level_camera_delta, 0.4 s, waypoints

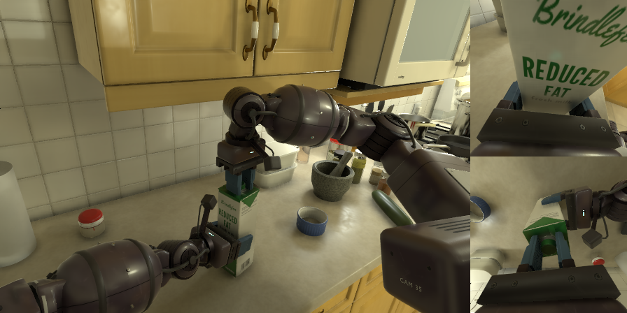R 26 318 542, 1 100 -1, -73 0 -68, 26. L 20 457 538, 65 25 72, 74 0 -67, 68. Camera 553, 2 42 91, 100 -5 0

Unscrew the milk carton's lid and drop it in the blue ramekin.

R499500500500398502492 L501501499500501501494
